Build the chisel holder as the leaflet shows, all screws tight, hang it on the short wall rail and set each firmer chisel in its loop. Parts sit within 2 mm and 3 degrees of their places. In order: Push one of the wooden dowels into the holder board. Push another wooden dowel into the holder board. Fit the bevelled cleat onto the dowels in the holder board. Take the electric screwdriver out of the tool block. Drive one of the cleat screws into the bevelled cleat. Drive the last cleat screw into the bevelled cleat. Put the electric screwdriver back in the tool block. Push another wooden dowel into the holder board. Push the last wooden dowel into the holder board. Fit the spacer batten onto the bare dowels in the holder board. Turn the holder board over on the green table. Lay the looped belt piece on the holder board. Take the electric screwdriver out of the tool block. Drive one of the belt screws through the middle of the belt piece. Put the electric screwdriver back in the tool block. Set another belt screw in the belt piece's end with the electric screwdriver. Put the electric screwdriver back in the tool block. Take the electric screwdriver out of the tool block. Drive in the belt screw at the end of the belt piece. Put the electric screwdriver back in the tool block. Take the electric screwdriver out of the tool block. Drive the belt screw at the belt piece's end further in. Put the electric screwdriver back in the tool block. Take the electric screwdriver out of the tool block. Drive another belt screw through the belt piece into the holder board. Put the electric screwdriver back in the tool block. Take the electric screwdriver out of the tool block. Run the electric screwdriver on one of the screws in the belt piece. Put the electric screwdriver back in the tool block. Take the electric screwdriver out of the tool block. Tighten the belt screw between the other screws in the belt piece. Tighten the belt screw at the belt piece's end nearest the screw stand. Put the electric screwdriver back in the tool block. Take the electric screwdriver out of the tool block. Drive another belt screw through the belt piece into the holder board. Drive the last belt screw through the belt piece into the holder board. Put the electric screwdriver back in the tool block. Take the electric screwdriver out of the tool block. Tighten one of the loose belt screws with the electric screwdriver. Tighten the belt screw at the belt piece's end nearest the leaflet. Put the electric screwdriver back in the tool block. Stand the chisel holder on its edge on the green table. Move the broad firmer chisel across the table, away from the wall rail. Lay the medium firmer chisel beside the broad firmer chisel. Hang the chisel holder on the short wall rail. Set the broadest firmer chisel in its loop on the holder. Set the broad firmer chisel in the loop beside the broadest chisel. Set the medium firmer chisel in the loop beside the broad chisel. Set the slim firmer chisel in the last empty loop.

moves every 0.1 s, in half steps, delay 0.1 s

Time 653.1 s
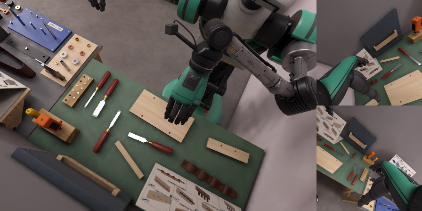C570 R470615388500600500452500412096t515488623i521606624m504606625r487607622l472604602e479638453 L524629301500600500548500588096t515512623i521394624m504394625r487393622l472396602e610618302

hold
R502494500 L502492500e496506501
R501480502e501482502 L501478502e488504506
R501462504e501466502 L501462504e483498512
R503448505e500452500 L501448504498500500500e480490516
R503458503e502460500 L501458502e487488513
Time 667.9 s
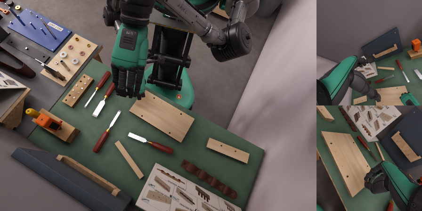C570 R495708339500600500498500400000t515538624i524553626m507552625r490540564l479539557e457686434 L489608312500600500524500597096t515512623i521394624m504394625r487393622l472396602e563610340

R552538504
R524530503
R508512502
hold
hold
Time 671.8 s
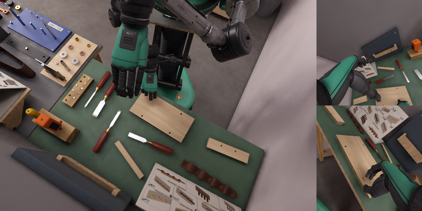C570 R506713344500600500498500400022t515528624i524566625m507566625r490540566l478539559e462688438 L489608312500600500524500597096t515512623i521394624m504394625r487393622l472396602e563611340

hold
hold
Ri500498500
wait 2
R501506502i500497499
R503508503
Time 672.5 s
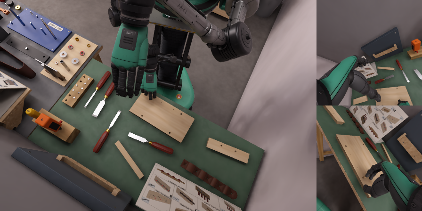C570 R506713344500600500498500400023t515528624i524566626m507566625r490540566l478539559e462688438 L489608312500600500524500597096t515512623i521394624m504394625r487393622l472396602e563611340

R503514503
R503518505
R503524505
R503530507
R503536507504500501500
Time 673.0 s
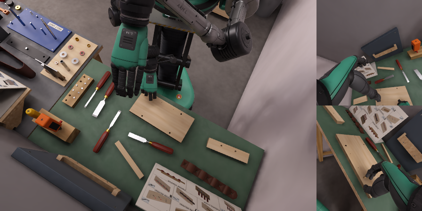C570 R506715343500600498498498400022t515528624i524565625m507566625r490540566l478539559e462688439 L489608312500600500524500597096t515512623i521394624m504394625r487393622l472396602e563611340

R503540507i500498501
R502536509
hold
Ri501501502
R502534511
R502528511t500502500i501503501m500498500
R502500511t500504500i500501501m500499500
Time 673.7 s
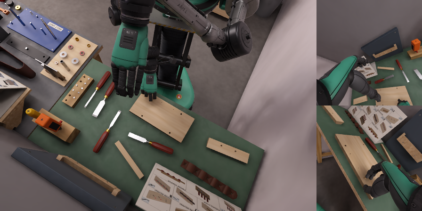C570 R506716343501600496497496400021t515528624i523563625m507566625r490540566l478539559e462688440 L489608313500600500524500597096t515512623i521394624m504394625r487393622l472396602e563611340

R502472511t501514496i500495499m499494498r500500498l501500499
R503468505t502524491i498486496m499489496r500500497l501500497
Rt503525489i498485495m499487495r500500497
R500496500t501513494i499492497m500493497r500500497l501500497
Rt499484506i501505502m501507504r500500502l500500502
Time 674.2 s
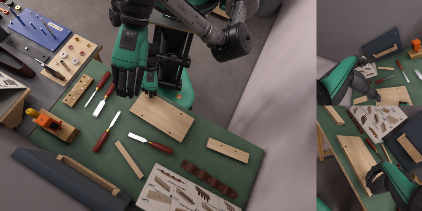C570 R506712344500600500498500400000t516548618i522556623m506555621r490540563l479539557e462688438 L489608312500600500524500597096t515512623i521394624m504394625r487393622l472396602e563611340

Rr500500502l500500502
Ri501505502
R490484500r500500502l500500502
R469456499
R441450497
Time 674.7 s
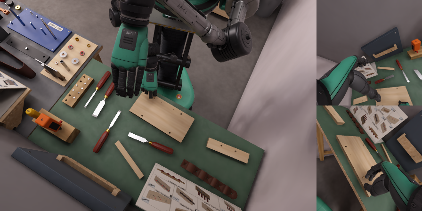C570 R505711344500600500498500400014t515533624i524562625m507562625r490540565l479539558e462688438 L489608312500600500524500597096t515512623i521394624m504394625r487393622l472396602e563611340

R411472496
R392492496
R385498498e432472527
R385496498
R386498496
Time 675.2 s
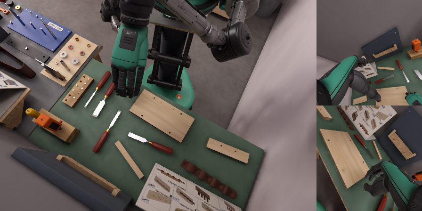C570 R483704344500600500498500400014t515532624i524562625m507562625r490540566l479539560e450684441 L489608312500600500524500597096t515512623i521394624m504394625r487393622l472396602e563611340

R386500494
R386500494
R386500494
R386498494
R386496496
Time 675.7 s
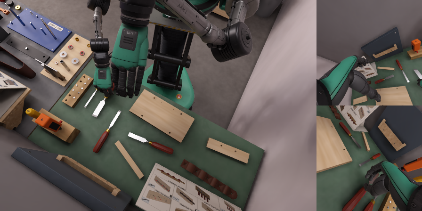C570 R453704342500600500498500400014t515532624i524562625m507562625r490540566l479539560e436675447 L489608312500600500524500597096t515512623i521394624m504394625r487393622l472396602e563611340

R386496496
R386496496
R386498494
R386500494
R388498495e481484483
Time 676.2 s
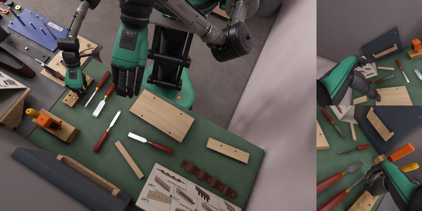C570 R423703341500600500498500400014t515532624i524562625m507562625r490540566l479539560e428668448 L489608312500600500524500597096t515512623i521394624m504394625r487393622l472396602e563611340

R406512497
R437542498
R465550500
R488528499
hold
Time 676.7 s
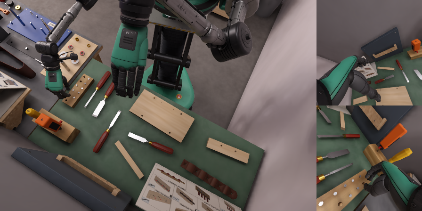C570 R402709341501600500498500400014t515532624i524562625m507562625r490540566l479539560e425666444 L489608312500600500524500597096t515512623i521394624m504394625r487393622l472396602e563611340

hold
hold
hold
R500510502
R500520502
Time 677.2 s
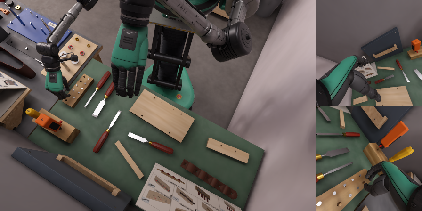C570 R402710340500600500498500400014t515532624i524562625m507562625r490540566l479539560e426666444 L489608312500600500524500597096t515512623i521394624m504394625r487393622l472396602e563611340

R500526502
R500522500
R500514500
hold
hold
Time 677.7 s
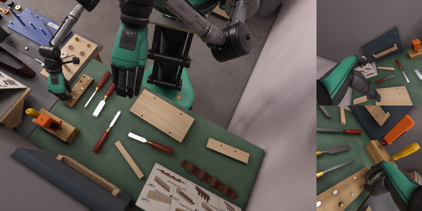C570 R402715341500600500498500400014t515532624i524562625m507562625r490540566l479539560e427667444 L489608312500600500524500597096t515512623i521394624m504394625r487393622l472396602e563611340

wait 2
Rt500504500i500495500m500495500
hold
Rt500504500i500494500m500494500
Rt499504500i500494500m500494500
Ri500494500m500494500
Rt500504500
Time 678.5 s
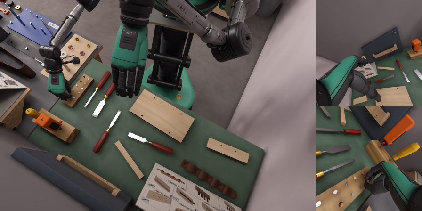C570 R402715341500600500498500400003t515537624i524555626m507555626r490540566l479539560e427668444 L489608312500600500524500597096t515512623i521394624m504394625r487393622l472396602e563611340

Rt500502499i499499499m500499499r500500499l500500499
Rt500501499r500500498
Rl500500498
Rr500500498
hold
